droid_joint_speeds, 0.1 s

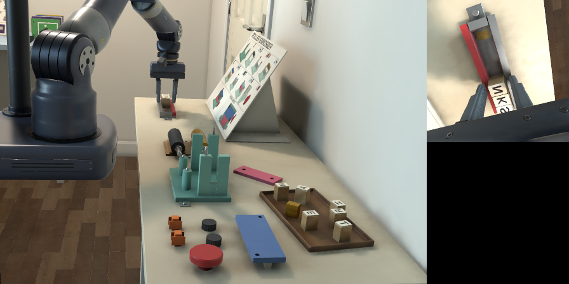R joints -63 64 53 0 62 153, 336 533 38, 0 0 -100, -100 1 0, 40. Torso joints 484. Base. Camera 178 -1232 490, 17 93 -32, 98 -16 7

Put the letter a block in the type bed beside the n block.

[0.05, -0.23, 0.05, 0.00, 0.18, -0.04, 0.69, -0.001, 0.000, 0.000, 0.00]
